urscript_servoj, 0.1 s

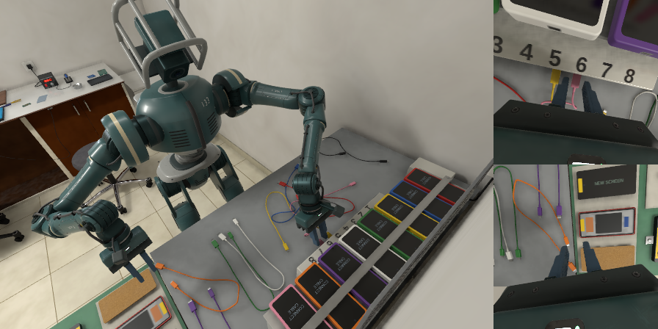R joints 5 63 6 131 66 -98 26, 381 -345 127, 34 6 -94, 15 -99 0, 28. L joints 94 25 -113 81 78 -60 63, 591 127 49, 34 1 -94, 1 -100 -1, 27. Torso joints 380. Base. Camera 834 -258 766, -63 40 -66, 61 79 -10
servoj([0.0860, 1.0997, 0.1048, 2.2826, 1.1571, -1.7035, 0.4510]) # right
rq_move(190) # right
servoj([1.6354, 0.4375, -1.9645, 1.4194, 1.3532, -1.0412, 1.1055]) # left
rq_move(193) # left
set_torso([0.380])
set_base([0.000, 0.000, 0.0000])

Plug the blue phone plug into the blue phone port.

servoj([0.0821, 1.0987, 0.1055, 2.2837, 1.1543, -1.7016, 0.4507]) # right
servoj([1.7244, 0.5031, -1.9741, 1.5949, 1.3599, -1.0865, 1.1738]) # left
set_torso([0.381])
